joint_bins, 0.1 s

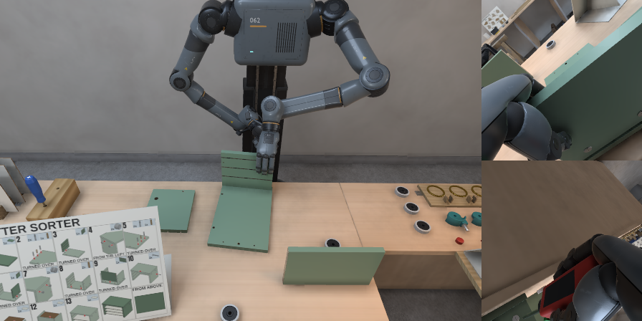R joints -5 36 -89 89 -96 -58 9, 234 -18 38, 99 -10 -1, 8 86 -50, 36, tips 9 21 122, 26 69 124, 6 76 124, -15 69 121. L joints 55 36 -100 115 7 -76 105, 427 -34 113, 3 -1 -100, -99 14 -3, 9, tips 16 -39 121, 25 -64 124, 6 -65 124, -14 -64 121. Torso joints 755. Base. Camera 1287 -111 830, -78 0 -62, -1 100 1

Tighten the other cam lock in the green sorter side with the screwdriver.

126 129 130 128 127 123 130 55 128 128 128 128 128 128 128 128 128 128 128 128 128 128 129 129 129 127 128 0 125 143 138 129 117 133 128 123 130 128 125 129 128 128 128 128
